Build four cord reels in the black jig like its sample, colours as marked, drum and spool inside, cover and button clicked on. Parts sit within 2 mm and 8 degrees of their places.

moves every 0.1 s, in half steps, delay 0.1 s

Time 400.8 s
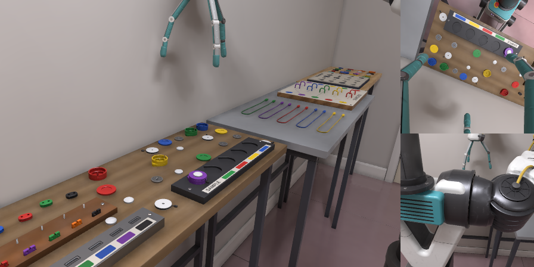C520 R502528465500600500436500423175t500404700i583548700m417548700e586467491

R501498497
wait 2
R501500497e500498500
Re503494501
Re503492501
Re503490501
Re502486499
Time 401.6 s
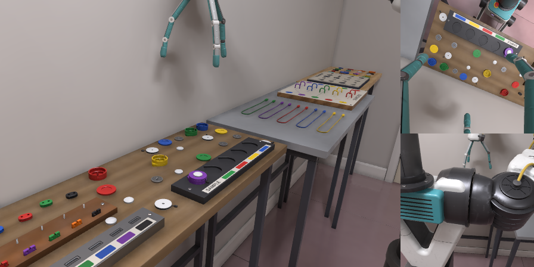C520 R502528465500600500436500423175t500404700i583548700m417548700e586466491

Re504484500
Re504482500
Re504480500
Re504478500
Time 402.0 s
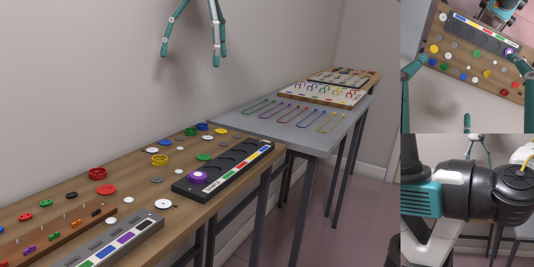C520 R502528465500600500436500423175t500404700i583548700m417548700e587463491

Re503476501
Re502474499
Re502474499
Re503476501
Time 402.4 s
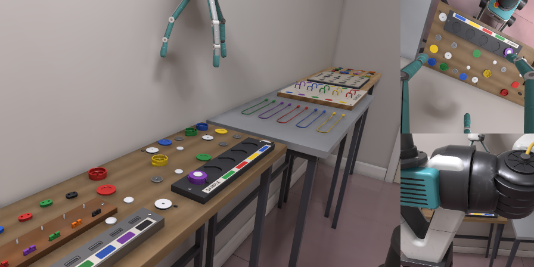C520 R502528465500600500436500423175t500404700i583548700m417548700e587459490

Re503476501
Re501476502
Re501474502
Re501470502
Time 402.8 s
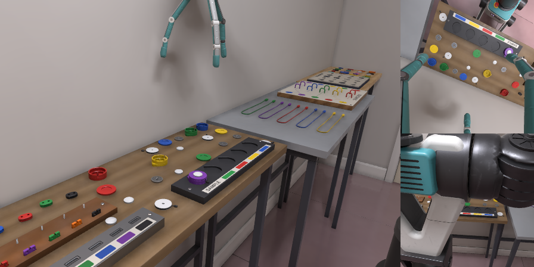C520 R502528465500600500436500423175t500404700i583548700m417548700e587454490

Re501468502
Re501470502
Re498472501
Re498472501
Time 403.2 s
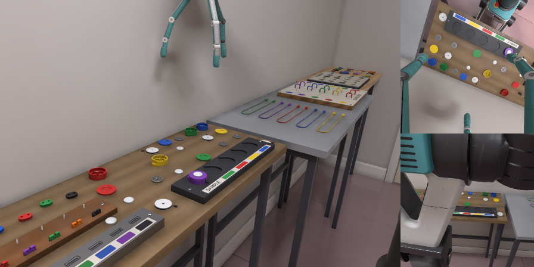C520 R502528465500600500436500423175t500404700i583548700m417548700e587449490

Re498472501
Re498472501
Re498474501
Re498476501
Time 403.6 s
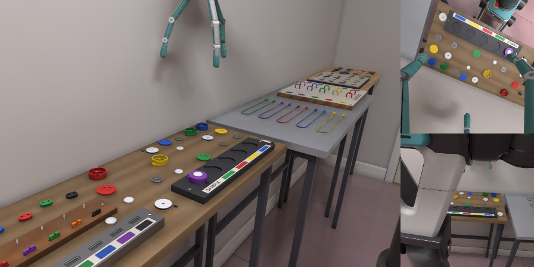C520 R502528465500600500436500423175t500404700i583548700m417548700e586444490

Re498478501
R500496496e498480501
Re498484501
hold
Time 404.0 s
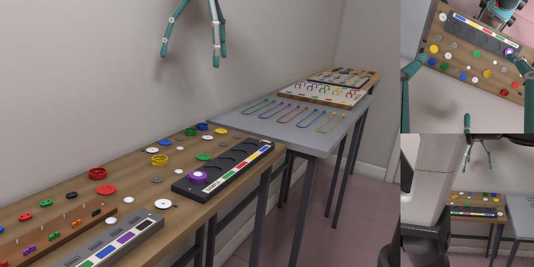C520 R502528465500600500436500423175t500404700i583548700m417548700e586440490

Re500488500
Re500490500
R501494497
hold
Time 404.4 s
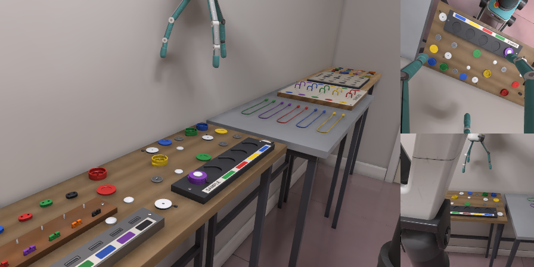C520 R502529465500600500436500423175t500404700i583548700m417548700e585437490

hold
hold
hold
R503496498
R504498500 B500502500
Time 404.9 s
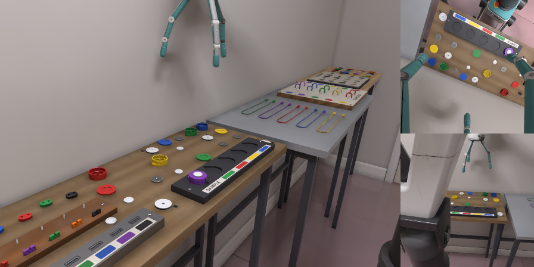C520 R502528465500600500436500423175t500404700i583548700m417548700e585437490

R508498502 B501503501
R508498502 B501504501
R509498503 B501505501
R513496508 B501506501
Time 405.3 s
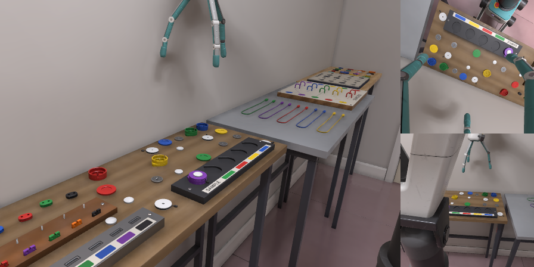C520 R501528465500600500436500423175t500404700i583548700m417548700e585437490

R515496509 B501506501
R518496512500502500500 B501507501
R521498515 B502508502
R523498516 B502509502
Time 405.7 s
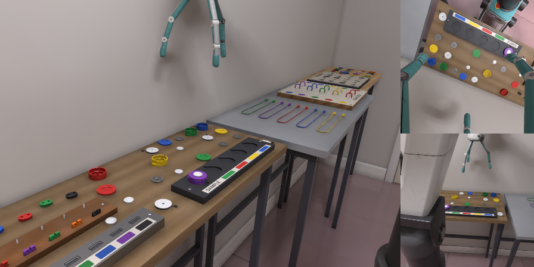C520 R501528465500600500436500423175t500404700i583548700m417548700e585437489

R523498516 B502510502
R526496519 B502511502
R528496518502502499500 B502512503
R530498521 B502513503
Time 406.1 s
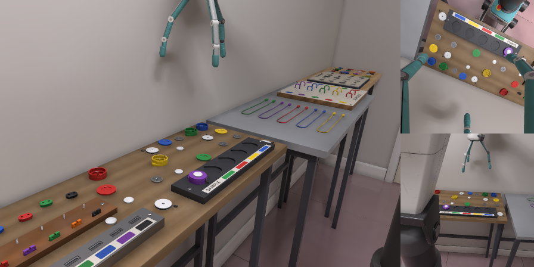C520 R501528465500600500436500423175t500404700i583548700m417548700e585437488

R531498523 B502513502
R532498524500502500500 B503513502
R536496527 B503514503
R537498528 B503515503
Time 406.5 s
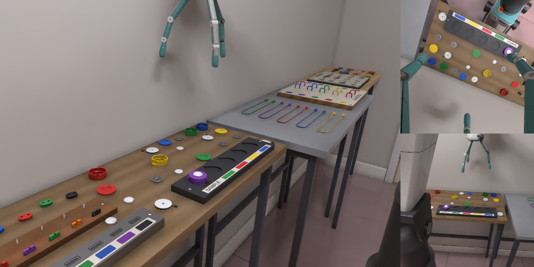C520 R501528465500600500436500423175t500404700i583548700m417548700e585437486

R537498528500502500500 B503515503
R539496527 B503516503
R540496529 B503516504
R540498529500502500500 B503516504
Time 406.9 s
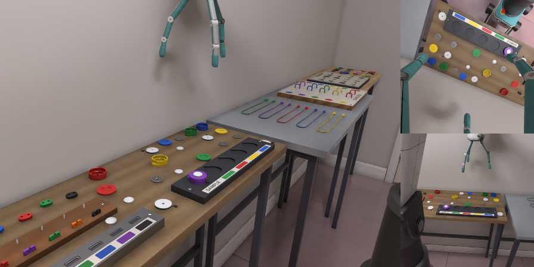C520 R501528465500600500436500423175t500404700i583548700m417548700e586437484

R541498530 B503516503
R542498532500502500500 B503517503
R542496532e549498509 B503517503
R541496530502502499500e548494507 B503517504
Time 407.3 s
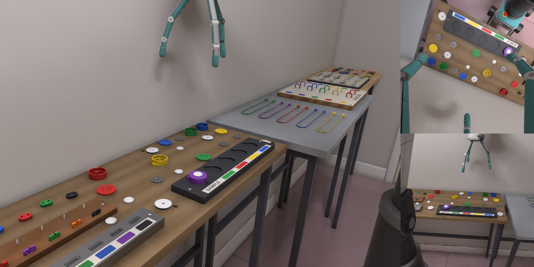C520 R501528465500600499436499423175t500404700i583548700m417548700e587437481

R541498530502502499500 B503517504
R544500531 B503518503
R542498532500502500500 B503517503
R542496532500502500500 B503517504
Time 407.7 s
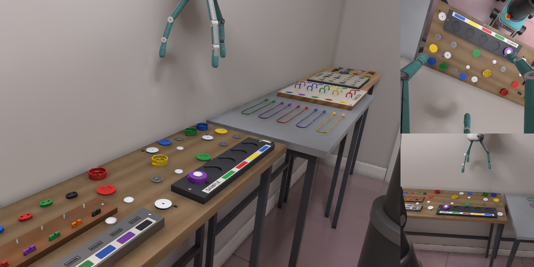C520 R501528465500600500436500423175t500404700i583548700m417548700e587436477

R542496532 B503517504
R542498532500502500500 B503517503
R541498530500502500500 B503516503
R540496529 B503515503
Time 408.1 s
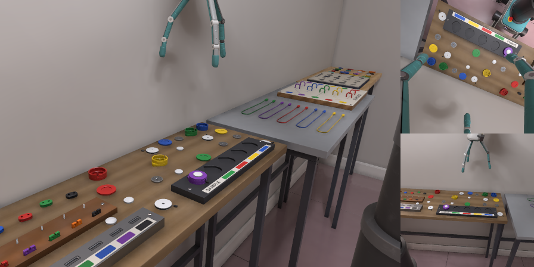C520 R501528465500600500436500423175t500404700i583548700m417548700e588437473

R540496529500502500500 B503515503
R540498529 B503515503
R536498527502502499500 B503515503
R535498525502502499500 B503514503
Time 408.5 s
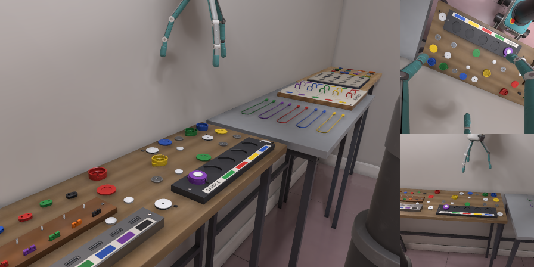C520 R502528465500600500436499423175t500404700i583548700m417548700e589438469

R534496523 B503513503
R534498523500502500500 B502513503
R531498523500502500500 B502512502
R530498521 B502511502
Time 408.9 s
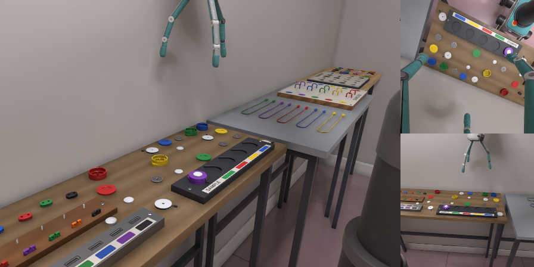C520 R502528465500600500436500423175t500404700i583548700m417548700e589438465

R526496519e529498498 B502510502
R526498519e522498498 B502510502
R523498516500502500500 B502509502
R521498515 B501508502
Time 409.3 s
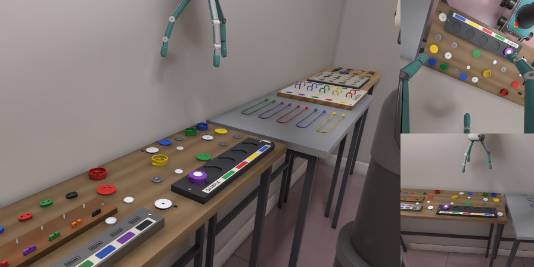C520 R502528465500600500436500423175t500404700i583548700m417548700e589438461

R518496512 B501507501
R518496510 B501506501
R514496507 B501505501
R512498507 B501504501
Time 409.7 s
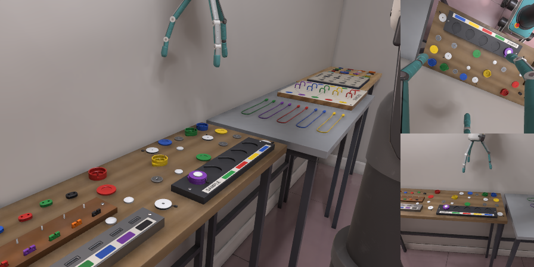C520 R502528465500600500436500424175t500404700i583548700m417548700e590438459

R510498505 B501503501
B501503501
R504498500
hold
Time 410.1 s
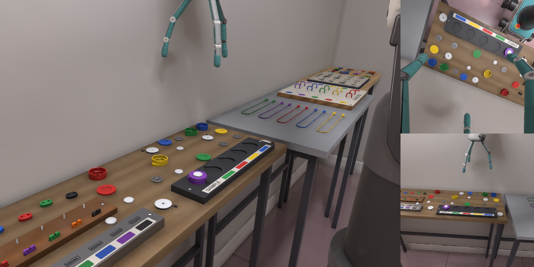C520 R502528466500600500436500423175t500404700i583548700m417548700e590439458

hold
hold
R495514489500494500500t500504500i496498500m504498500
R489532476500486500500t500510500i492495500m508495500
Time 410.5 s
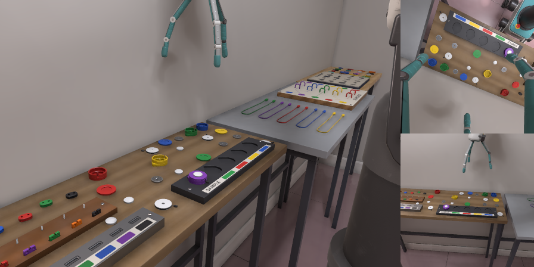C520 R502528466500600500436500423175t500404700i583548700m417548700e590439458

R479560461500476500500t500512500i490494500m510494500
R473578451500466500500t500511500i490495500m510495500
R470592443500462500500t500511500i490495500m510495500
R468596440501460502500t500511500i491495500m509495500
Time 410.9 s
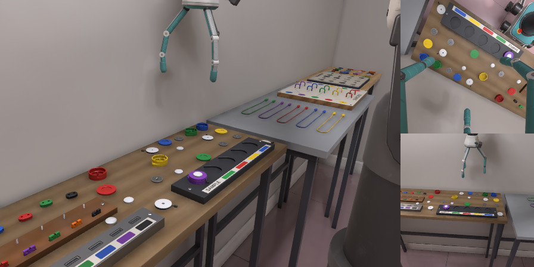C520 R499538460500600500447500415148t500419700i570540700m430540700e586441458

R468598440501460502500t500511500i491494500m509494500
R468596440501460502500t500511500i491494500m509494500e441532500
R472586446500464500500t500511500i491494500m509494500
R475572454500470500500t500511500i490495500m510495500
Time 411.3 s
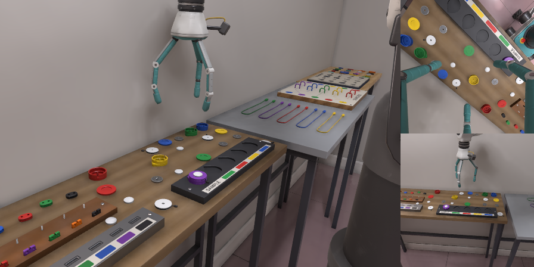C520 R494555451500600500468500405119t500435700i557533700m443533700e576446459

R485546469500480500500t500511500i490495500m510495500
Rt500511500i490495500m510494500
Rt500512500i490494500m510494500
Rt500512500i490494500m510494500
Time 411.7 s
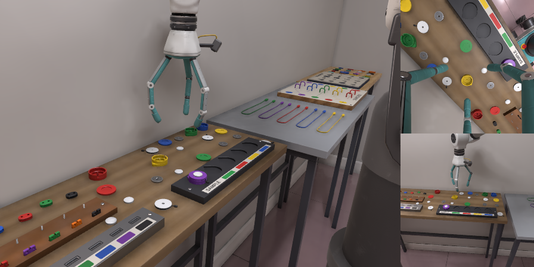C520 R491563446500600500479500402090t500450700i545526700m455526700e569450458

Rt500512500i490494500m510494500
R501498497t500512500i490494500m511494500
Rt500505500i491494500m509495500
Rt500504500i495497500m505497500
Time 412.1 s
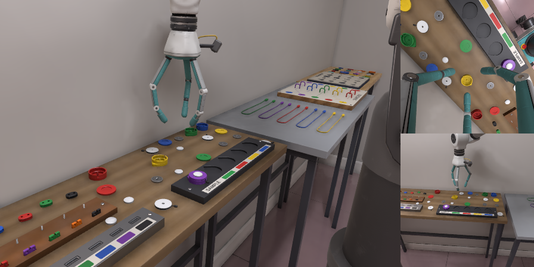C520 R491563446500600500479500402059t500466700i532518700m469518700e569450458

R501496494t500505499i496498499m504498499
Rt500512498i488493497m512493497
Rt500499500i499500500m501500500
Rt500496501m497502501
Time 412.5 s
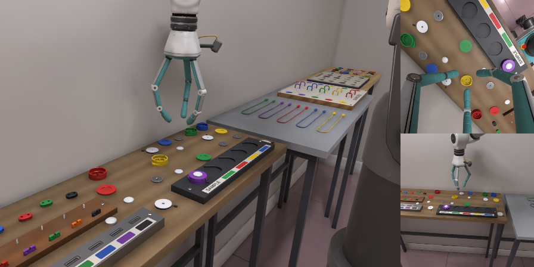C520 R491563446500600500479500402037t500475698i522512698m479512698e570450458

R501496497
Ri502501500
hold
R500494496501496502500
R497492495501488502500
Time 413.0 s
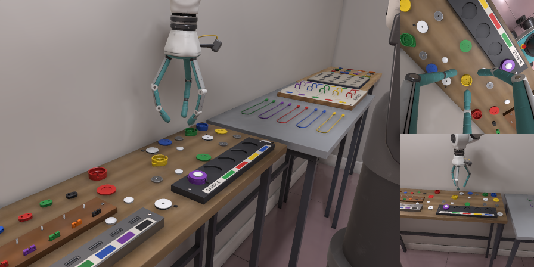C520 R491562446500600500479500402050t500469700i527516699m473516700e570450458

R491496494500470500500
R483504492500448500500
R475516490500424500500
R469526489500406500500
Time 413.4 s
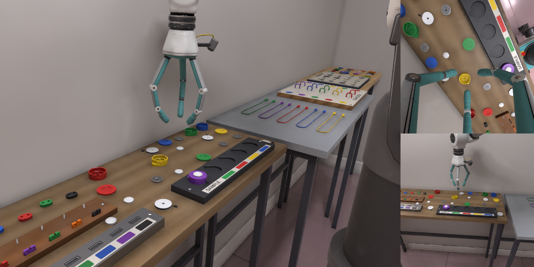C520 R489563445500600500498500400050t500469700i527516699m473516700e569450458

R469530489502394499500e461514495
R468534487501388502500e458512494
R471536488501386502500e462514493
R474538489501386502500
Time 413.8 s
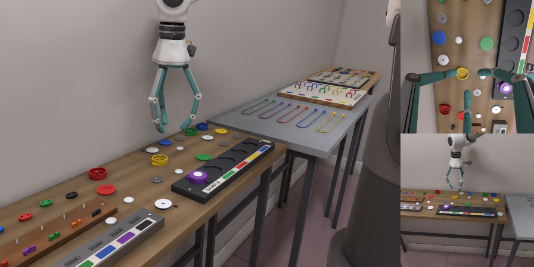C520 R484568444500600500554500416050t500469700i527516699m473516700e562452457

R477538491500386500500
R480542491502386499500
R483540492500394500500
R490536495501406502500
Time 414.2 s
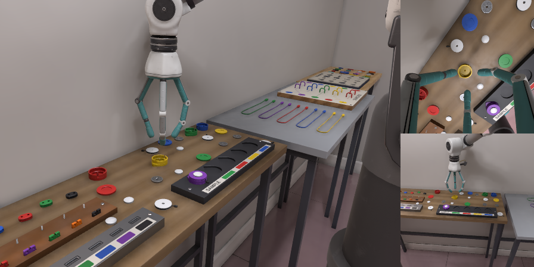C520 R480575443500600500594500465050t500469700i527516699m473516700e556456456

R495530496501430502500
R500526496
R501520497500482500500
hold
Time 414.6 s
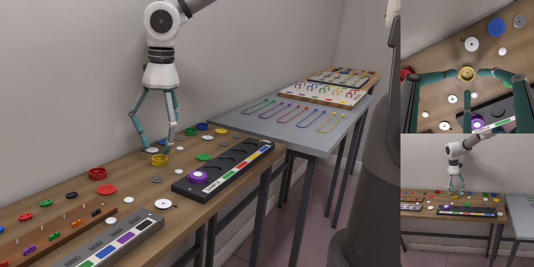C520 R479581442500600500600500502050t500469700i527516699m473516700e553459455

hold
hold
hold
R501508494501508502500
R501516494501514502500
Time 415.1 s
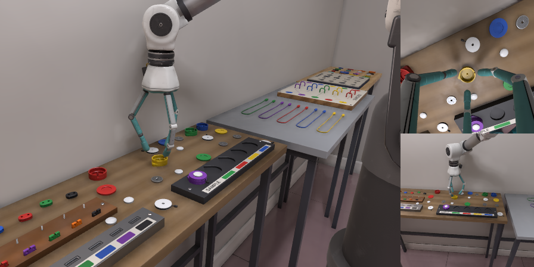C520 R479582443500600500600500503050t500469700i527516699m473516700e553460455

R501524494500514500500
R501526497
R501526497
R501526497
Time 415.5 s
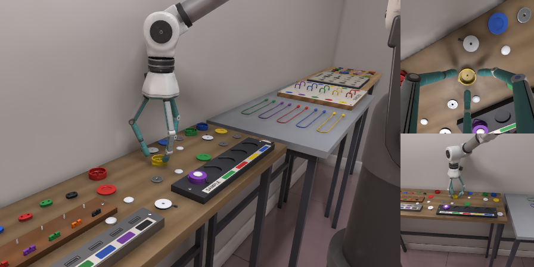C520 R479586442500600500600500496050t500469700i527516699m473516700e552462454

R501522497
R502516499
hold
hold
